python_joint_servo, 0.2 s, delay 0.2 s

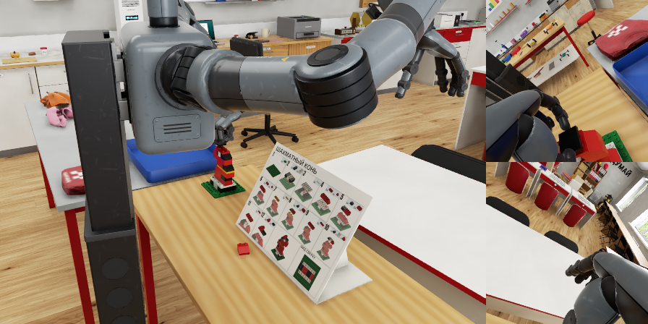R joints 61 85 -34 105 -100 80 -144, 553 -243 533, 1 0 -100, 100 0 1, 96, tips 17 -13 122, 29 106 123, 6 107 125, -18 107 121. L joints 68 95 -118 90 -59 75 10, 289 462 175, 0 0 -100, 93 37 -1, 14, tips 17 -25 108, 26 -66 109, 6 -44 66, -13 -41 59. Torso joints 769. Base. Camera -75 -977 760, 27 87 -40, 96 -30 0
right.servo_j([1.063, 1.488, -0.591, 1.839, -1.743, 1.399, -2.520])
right.gripper.move(0.096)
right.move_thumb(0.017, -0.013, 0.122)
right.move_index(0.029, 0.106, 0.123)
right.move_middle(0.006, 0.107, 0.125)
right.move_ring(-0.018, 0.107, 0.121)
left.servo_j([1.180, 1.662, -2.061, 1.567, -1.034, 1.305, 0.183])
left.gripper.move(0.014)
left.move_thumb(0.017, -0.025, 0.108)
left.move_index(0.026, -0.066, 0.109)
left.move_middle(0.006, -0.044, 0.066)
left.move_ring(-0.013, -0.041, 0.059)
torso.move(0.769)
base.move(0.000, 0.000, 0.000)

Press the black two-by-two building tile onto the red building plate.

right.servo_j([1.066, 1.488, -0.591, 1.837, -1.742, 1.401, -2.521])
left.servo_j([1.237, 1.650, -2.148, 1.573, -1.019, 1.266, 0.178])
left.gripper.move(0.000)
left.move_thumb(0.018, -0.026, 0.106)
left.move_index(0.026, -0.061, 0.107)
torso.move(0.768)
